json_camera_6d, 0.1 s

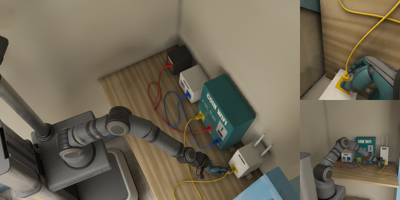R 330 301 1364, 99 12 -8, 2 43 90, 16, tips 13 19 105, 13 60 105, 5 36 61. Base. Camera 2254, -4 -43 -90
{"arm": {"position": [0.330, 0.301, 1.364], "rotation": [-0.139, 0.893, -0.428, 0.017, 0.435, 0.900], "gripper": 0.016, "thumb": [0.013, 0.019, 0.105], "index": [0.013, 0.060, 0.105], "middle": [0.005, 0.036, 0.061]}, "base": [0.000, 0.000, 0.000]}

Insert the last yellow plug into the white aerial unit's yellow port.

{"arm": {"position": [0.321, 0.306, 1.362], "rotation": [0.035, 0.903, -0.428, 0.033, 0.427, 0.904], "gripper": 0.016, "thumb": [0.013, 0.019, 0.105], "index": [0.013, 0.060, 0.105], "middle": [0.005, 0.036, 0.062]}, "base": [0.000, 0.000, 0.000]}
